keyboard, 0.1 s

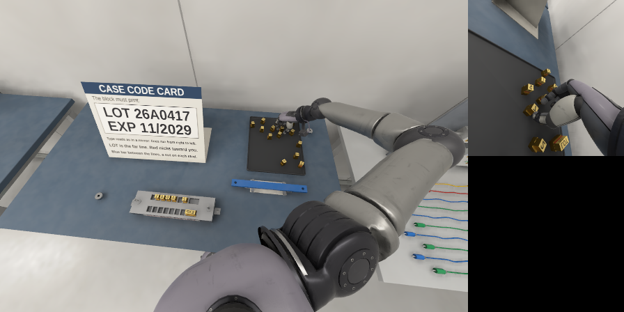R 207 586 477, -1 100 0, -78 -1 63, 11, tips 12 23 105, 13 56 106, 5 37 62, -8 34 55. Base. Head -25 59. Camera 640, 0 86 51, 100 0 0

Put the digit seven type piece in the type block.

> a1 f4 s1
